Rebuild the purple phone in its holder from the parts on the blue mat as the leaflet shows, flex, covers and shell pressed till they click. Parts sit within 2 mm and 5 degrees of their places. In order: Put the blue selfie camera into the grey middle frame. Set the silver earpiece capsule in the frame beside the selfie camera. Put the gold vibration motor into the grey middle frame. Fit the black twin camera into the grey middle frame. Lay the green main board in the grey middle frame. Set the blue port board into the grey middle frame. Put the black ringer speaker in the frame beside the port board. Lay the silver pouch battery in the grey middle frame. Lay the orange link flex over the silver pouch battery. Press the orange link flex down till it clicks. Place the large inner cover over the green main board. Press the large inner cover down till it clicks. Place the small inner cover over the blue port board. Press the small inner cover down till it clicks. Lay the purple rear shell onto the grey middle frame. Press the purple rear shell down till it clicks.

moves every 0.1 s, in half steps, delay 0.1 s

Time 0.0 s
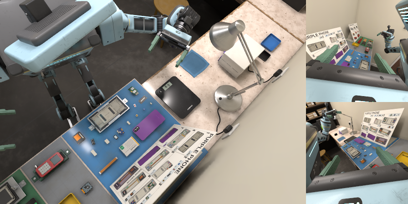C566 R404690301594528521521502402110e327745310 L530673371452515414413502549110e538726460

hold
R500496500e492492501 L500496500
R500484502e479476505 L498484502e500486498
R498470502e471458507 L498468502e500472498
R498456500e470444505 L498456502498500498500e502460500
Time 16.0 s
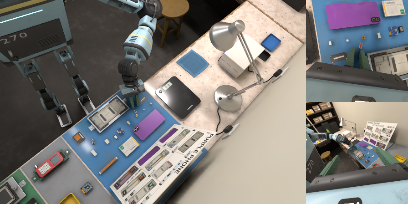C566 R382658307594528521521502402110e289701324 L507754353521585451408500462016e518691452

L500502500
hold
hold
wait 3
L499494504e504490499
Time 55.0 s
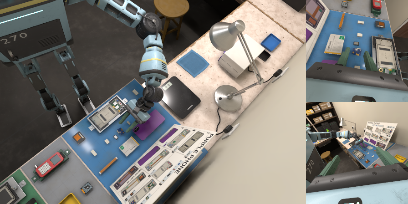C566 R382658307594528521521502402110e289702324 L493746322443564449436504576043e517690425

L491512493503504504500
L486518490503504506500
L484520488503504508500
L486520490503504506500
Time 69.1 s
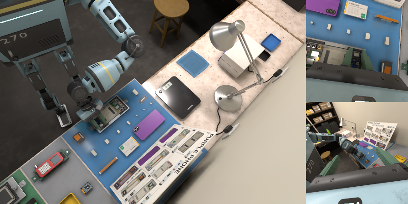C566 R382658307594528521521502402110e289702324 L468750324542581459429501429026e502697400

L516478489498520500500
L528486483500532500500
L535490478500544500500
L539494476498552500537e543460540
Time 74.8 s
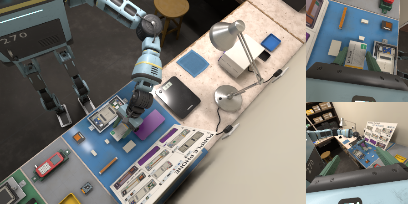C566 R382658307594528521521502402110e289702324 L486746319457579457430500571055e518682417

L443502576
L452502565500500500500
L464506550
L478510530
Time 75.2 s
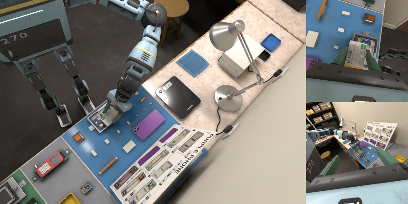C566 R382658307594528521521501402110e289702324 L473746337458579457429500570055e522679431

L492514511
hold
L500504500
hold
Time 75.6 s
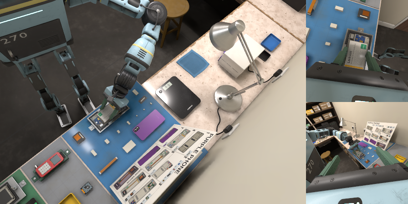C566 R382658307594528521521502402110e289702324 L471748339457579457429500570055e522680432

hold
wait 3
L500502500498502500500
L498504500
L500506500498502502500
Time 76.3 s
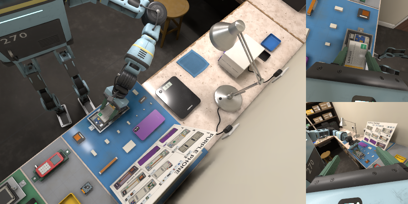C566 R382658307594528521521501402110e289702324 L471749339457579457430501571055e522680432

L500508500
L500506500500500500500
hold
L500502500
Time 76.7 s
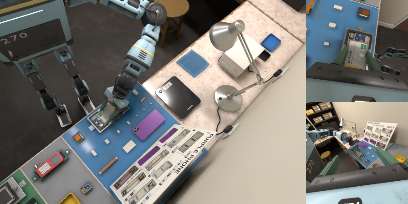C566 R382658307594528521521502402110e289702324 L471750339456579457430500572055e522681432

hold
hold
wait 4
L500500500500500500505
hold
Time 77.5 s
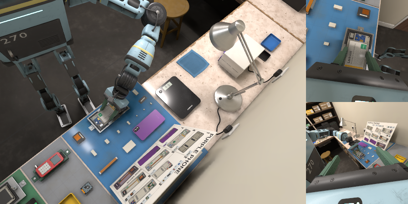C566 R382658307594528521521501402110e289702324 L471750339456579457430500572055e522681432

hold
hold
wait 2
L499490496500498500500
L500480490500492500500
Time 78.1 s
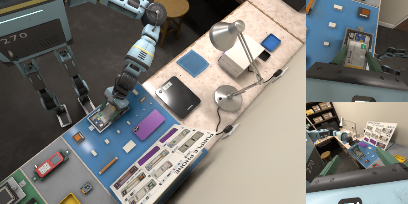C566 R382658307594528521521502402110e289702324 L471750339456579457430500571060e522681432

L502480473500480500500
L501486457500468500500
L503492443500456500500
L504498437500450500540
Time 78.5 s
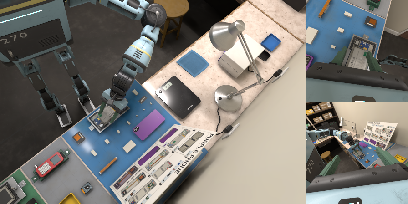C566 R382658307594528521521501402110e289702324 L472746330468579447415500553060e521681427

L505500432498448500540
L505500430498446500540e471532448
L505500430498444500534e466534443
L505500430498444500500e460536438
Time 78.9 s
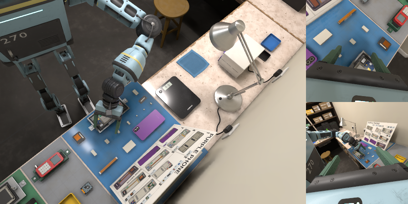C566 R382658307594528521521501402110e289701324 L473746317488578439402501520097e517686419

L505502432500446500500
L507498430500446500500
L507502432500444500500
L507502432500444498500
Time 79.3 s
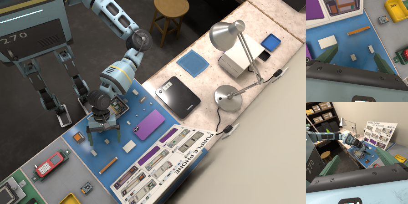C566 R382658307594528521521501402110e289701324 L475746301514578439402500478110e507694404

L506500434500448498500
L504500439500450498500e428488420
L504500451500458498500e438472429
L503498459500466500500e446470442
